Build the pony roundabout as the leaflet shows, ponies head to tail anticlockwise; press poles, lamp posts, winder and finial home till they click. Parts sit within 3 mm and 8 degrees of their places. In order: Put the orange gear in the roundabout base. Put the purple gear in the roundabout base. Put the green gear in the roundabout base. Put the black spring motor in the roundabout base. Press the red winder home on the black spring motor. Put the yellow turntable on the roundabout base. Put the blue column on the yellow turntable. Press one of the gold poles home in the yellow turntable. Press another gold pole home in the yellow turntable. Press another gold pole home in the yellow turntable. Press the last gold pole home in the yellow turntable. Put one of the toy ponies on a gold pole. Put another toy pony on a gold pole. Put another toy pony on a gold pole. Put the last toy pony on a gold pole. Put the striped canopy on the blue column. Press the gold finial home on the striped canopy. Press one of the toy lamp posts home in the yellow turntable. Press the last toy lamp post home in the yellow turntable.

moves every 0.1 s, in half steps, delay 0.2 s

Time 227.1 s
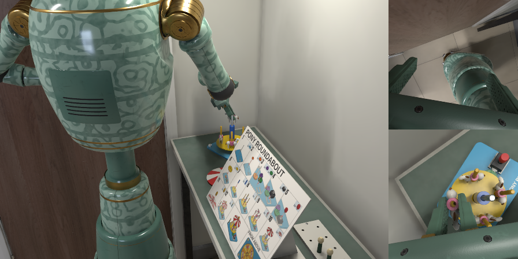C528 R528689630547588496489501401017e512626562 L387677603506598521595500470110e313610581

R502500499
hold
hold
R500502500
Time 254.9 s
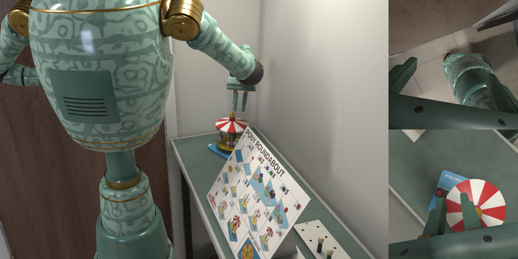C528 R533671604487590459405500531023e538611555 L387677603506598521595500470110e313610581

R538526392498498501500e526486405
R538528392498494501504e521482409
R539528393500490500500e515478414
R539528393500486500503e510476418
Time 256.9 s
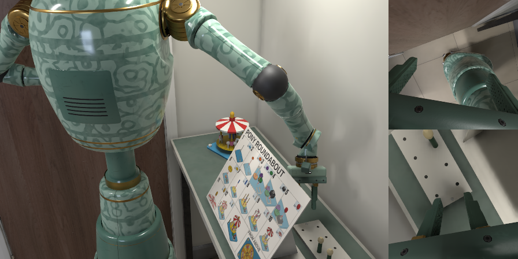C528 R574701487498592462400500504034e539593483 L387677603506598521595500470110e313610581

R520476395508496499500
R516476403508496499500e461506468
R510482429e460520477
R502490458502498499500e473518487
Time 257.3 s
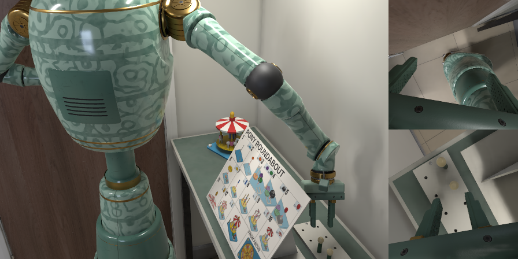C528 R579697463499594467400500502037e534589475 L387677603506598521595500470110e313610581

R502496484e490510496
Re496504500
R500500500
hold
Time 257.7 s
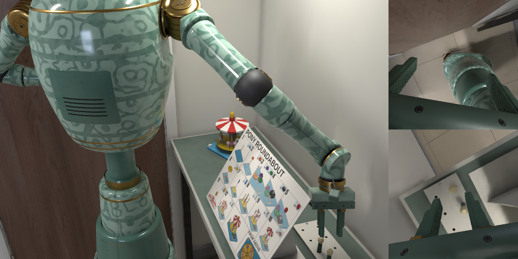C528 R580694452500595470400500501037e528592472 L387677603506598521595500470110e313610581

R500502500500500500497
R499508498
R500516496498500501496
R500530489
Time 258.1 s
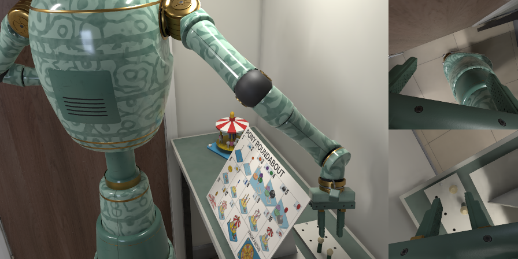C528 R580694452500595469400500500034e528593472 L387677603506598521595500470110e313610581

R500540485500498500496
R499540487
R500534489
R501522493
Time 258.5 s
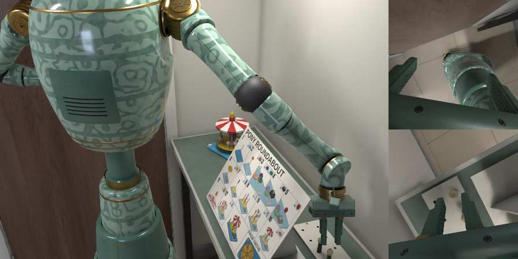C528 R580701449500595469400500500026e528599477 L387677603506598521595500470110e313610581

R499510498
R499504498
hold
hold
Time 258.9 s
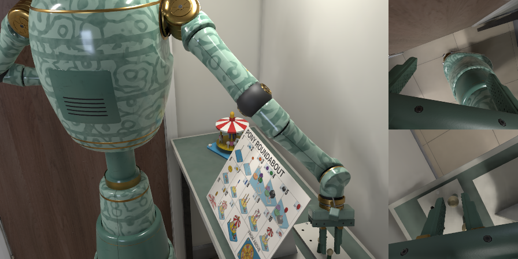C528 R580706448500595469400500499026e530605484 L387677603506598521595500470110e313610581

R500498500498500501481
R500498500
R500498500500500500500
hold
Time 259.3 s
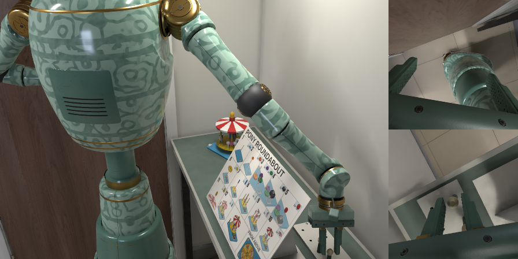C528 R580706448500595468400500500021e530606484 L387677603506598521595500470110e313610581

R500500500
hold
hold
hold
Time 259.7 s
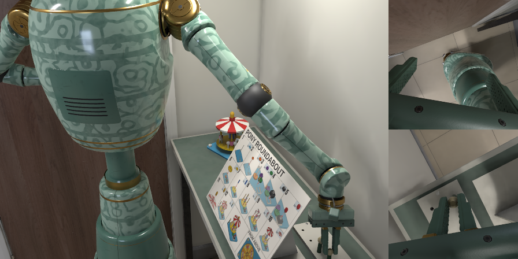C528 R580706448500595468400500500015e530605484 L387677603506598521595500470110e313610581

R500494500
R500488500
R502472499
R505458502499496498500
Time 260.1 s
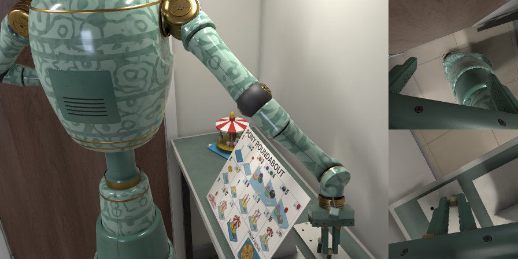C528 R580705448500595468400500500015e530605484 L387677603506598521595500470110e313610581

R519462514494484500500
R533474532489474500500
R536488561487468499500
R528496584488466498500
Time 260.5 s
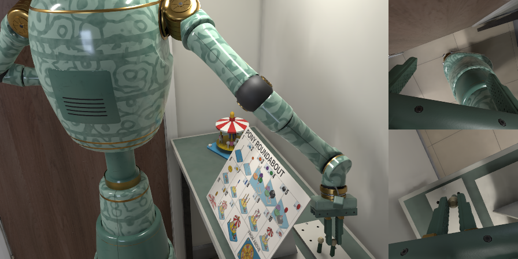C528 R583698450503594465400500491015e529598477 L387677603506598521595500470110e313610581

R513492601493472499500
R498488611497478499500
R487484616503484501500e502498499
R478482615503488503500e484520498
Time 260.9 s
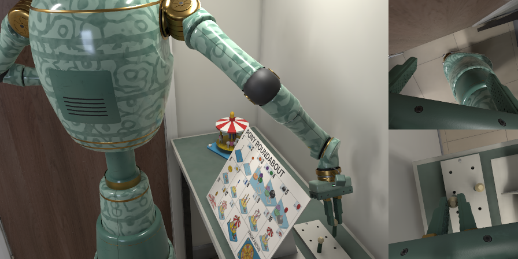C528 R588696469513591460405500469015e533594478 L387677603506598521595500470110e313610581

R473480615505490502500e484528502
R470480612505492502500e497518510
R466480611505494502500e509512518
R459480612505494502500
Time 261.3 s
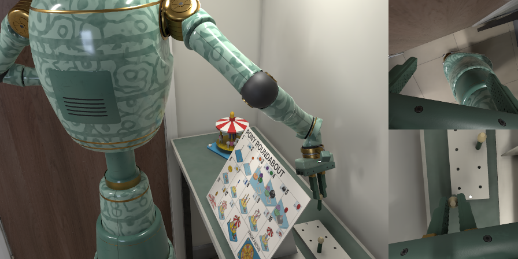C528 R583692495516592464408500460015e532596478 L387677603506598521595500470110e313610581

R456482609506494504500
R451484607506494504500
R446486606506494504500
R443488603506492504500
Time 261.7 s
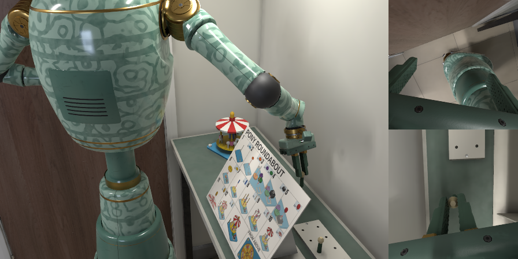C528 R574688519516594469410500456015e535598482 L387677603506598521595500470110e313610581

R439492599504492505500e509530544
R435494594504492505500e504536546
R432498588506492504500e500536548
R430502583505490502500e494540550
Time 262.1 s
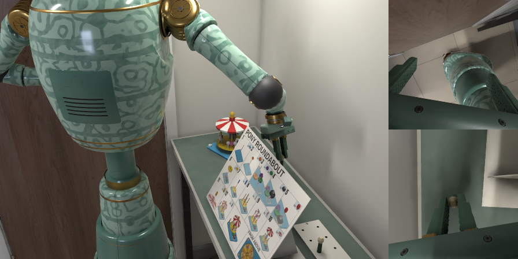C528 R562685542515595473413500450015e538603491 L387677603506598521595500470110e313610581

R423506581503488503500e484546552
R416508580503488503500e477550555
R413512577503488503500e468552559
R409514574503486503500e460552560
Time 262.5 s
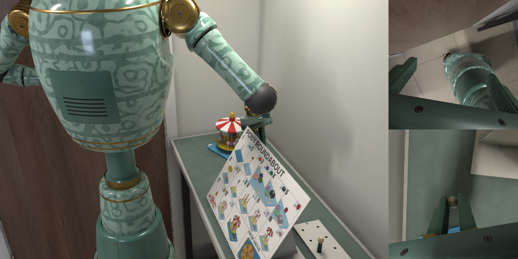C528 R545686561516596477418500443015e537612502 L387677603506598521595500470110e313610581

R408518570501484502500e453552560
R406520567501482502500e448548562
R406522567503482501500
R407524568502482499500
